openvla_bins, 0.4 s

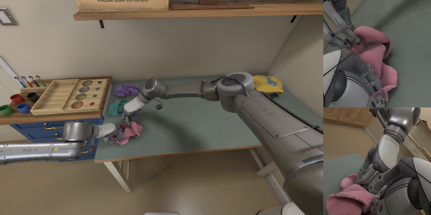R -161 72 723, -18 65 74, -89 21 -41, 0, tips 19 50 132, 31 62 136, 6 62 135, -12 55 131. L -246 177 724, 2 67 74, -68 55 -48, 2, tips 19 -48 129, 24 -66 133, 6 -67 133, -11 -70 131. Base. Head 0 46. Camera 1442, 0 -69 -72

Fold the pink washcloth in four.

128 128 128 128 128 128 0 128 128 128 128 128 128 128 128 128 128 128 128 127 131 129 128 128 128 0 127 136 133 129 126 130 128 130 129 128 133 128 128 128 128 128 128
